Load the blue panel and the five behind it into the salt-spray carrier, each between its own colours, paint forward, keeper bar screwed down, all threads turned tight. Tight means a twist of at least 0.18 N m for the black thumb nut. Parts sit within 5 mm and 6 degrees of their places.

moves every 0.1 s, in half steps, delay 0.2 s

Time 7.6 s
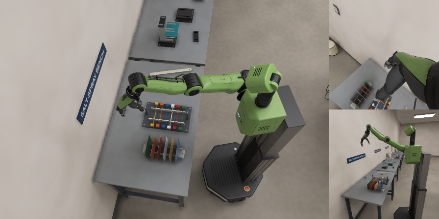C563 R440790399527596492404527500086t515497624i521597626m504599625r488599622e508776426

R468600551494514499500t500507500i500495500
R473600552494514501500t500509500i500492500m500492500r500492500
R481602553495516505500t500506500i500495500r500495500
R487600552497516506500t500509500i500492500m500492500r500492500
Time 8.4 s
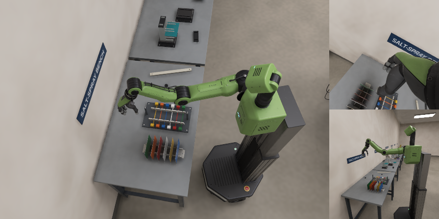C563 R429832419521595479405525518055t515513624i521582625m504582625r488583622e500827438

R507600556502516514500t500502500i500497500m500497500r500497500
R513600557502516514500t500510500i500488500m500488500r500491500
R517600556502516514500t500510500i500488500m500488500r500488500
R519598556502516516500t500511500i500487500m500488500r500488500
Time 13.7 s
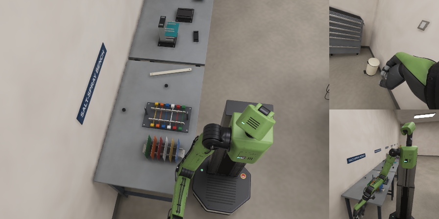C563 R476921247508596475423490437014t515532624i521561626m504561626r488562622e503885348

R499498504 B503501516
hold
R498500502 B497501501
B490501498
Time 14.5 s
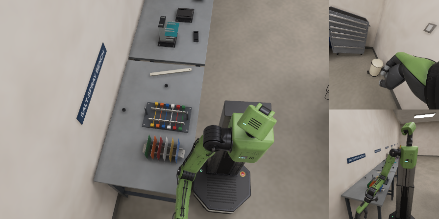C563 R479921250508597475425490435014t515532624i521561626m504561626r488562622e504885352

B449500492
B442500488
B437501485
B433501484
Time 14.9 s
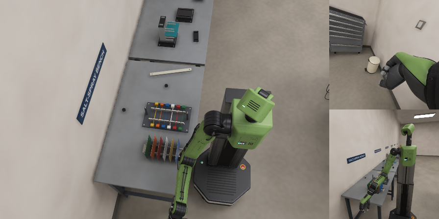C563 R478921274508597475423490438014t515532624i521561626m504561626r488562622e506885375

B429501483
B427501483
B426501482
B426501482
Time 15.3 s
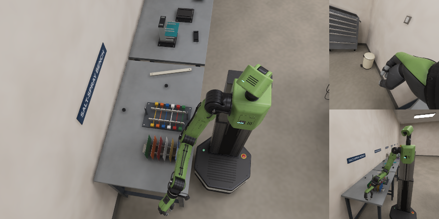C563 R475920309506596474419490442014t515532624i521561626m504561626r488562622e509885408

B428501481
B431501482
B434500483
B438500484
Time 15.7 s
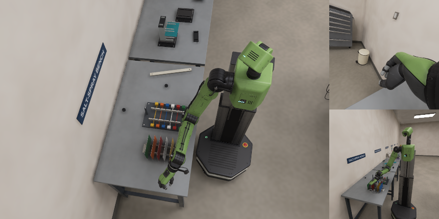C563 R475920345505596474416490447014t515532624i521561626m504561626r488562622e514885442

B444500483
B451500484
B458500488
B465500490
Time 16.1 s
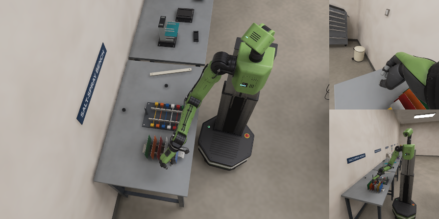C563 R476920374503596474414489450014t515532624i521561626m504561626r488562622e519885469

B474500492
B483500494
B492500497
hold
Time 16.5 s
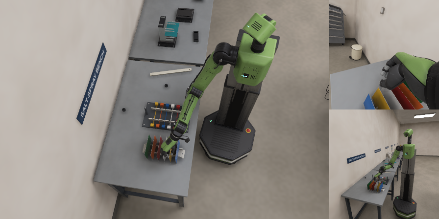C563 R477920388503596473413489452014t515532624i521561626m504561626r488562622e522885482

hold
hold
hold
hold
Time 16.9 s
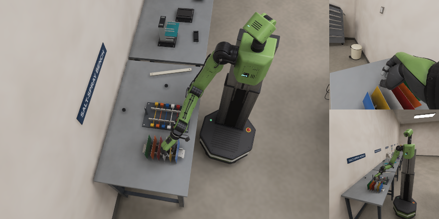C563 R477921387503596474413490452014t515532624i521561626m504561626r488562622e522885482

R489502508500506498500
R474506516500512498500
R455512526499518496500
R442516536497526494500
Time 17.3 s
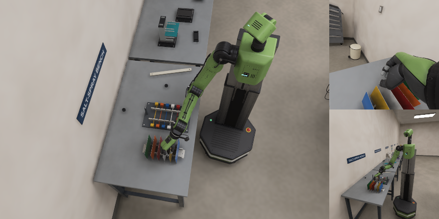C563 R474921389503596474411490456014t515532624i521561626m504561626r488562622e521884483

R433516543497530494500
R429518546497532494500
R427520544497534492500
R425520544499534492500
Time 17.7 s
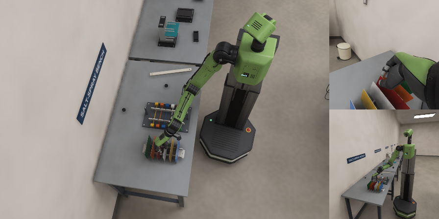C563 R462925397501596471403494475014t515532624i521561626m504561626r488562622e515882486

R425520544499534494500
R429520546497534494500
R435520545497532494500
R443522542497528494500
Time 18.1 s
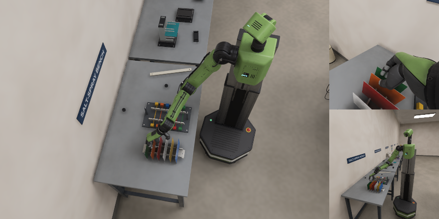C563 R446929406499595470400499499014t515532624i521561626m504561626r488562622e509878485

R458520532497520496500
R473514522498514498500
R487506512
hold
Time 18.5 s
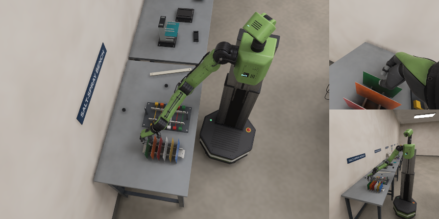C563 R437934412497595468401502515014t515532624i521561626m504561626r488562622e506875484

hold
hold
R500512498500500498500
R499526496
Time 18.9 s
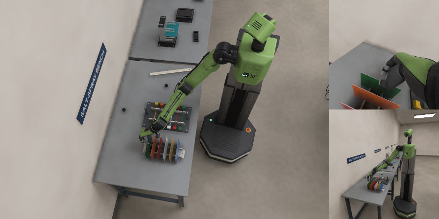C563 R437934413497595468401502516014t515532624i521561626m504561626r488562622e506875484

R501532496499498496500
R503532496499498496500
R504528497
R504522499498500498500t500504500i500495500m500495500r500495500
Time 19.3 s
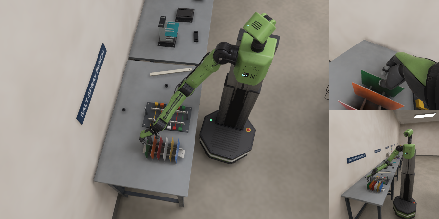C563 R437940412499595468401504515014t515532624i521561626m504561626r488562622e507875480

R504512501t500505500i500494500
R504504501t500505500i500493500m500494500r500494500
R504500499t500505500i500493500m500494500r500494500
Rt500505500m500494500r500494500
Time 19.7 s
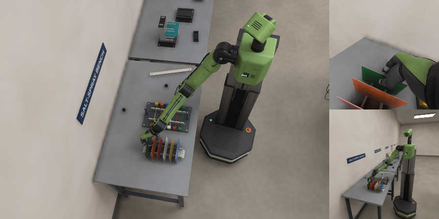C563 R438943412500594467401505515004t515537624i521556626m504556626r488557622e508875479

Rt500505500
Rt500503499i500496499m500499499r500493500
Rt501508497i500494498m500499498
Rt501512495i499492497m500497498r500497499
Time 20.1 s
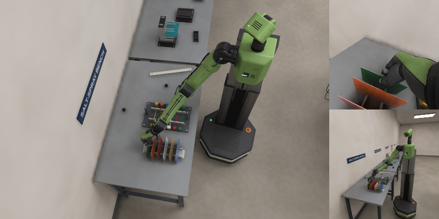C563 R438943412500594467401506515000t515538625i521552626m504552626r487552623e508875479

Rt501514495r501496498
R500498500t501513495i499494498
R500490500500498502500t501512496
R500478502499496506500
R499462504497494508500
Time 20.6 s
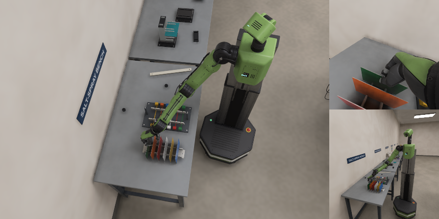C563 R438943412500594467401505515000t515539624i521551626m504552625r487551623e508875480

R499454506495494511500
R500456502495492511500
R502466502497492508500
R500480500
